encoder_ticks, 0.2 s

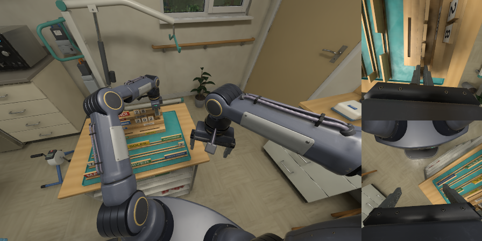R joints -29 16 23 100 -18 82 57, 309 -10 1025, 0 0 -100, 0 100 0, 110. L joints 17 44 15 61 -31 75 -58, 591 339 871, 0 0 -100, 86 51 0, 7. Torso joints 418. Base. Camera 50 23 1433, 66 19 -72, 27 -96 0
1721,2227,2315,3185,1838,2986,2702,110,2236,2553,2214,2741,1694,2906,1390,7,418,0,0,2048

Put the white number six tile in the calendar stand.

1721,2227,2315,3185,1838,2986,2702,110,2238,2554,2213,2745,1693,2901,1390,0,418,0,0,2048
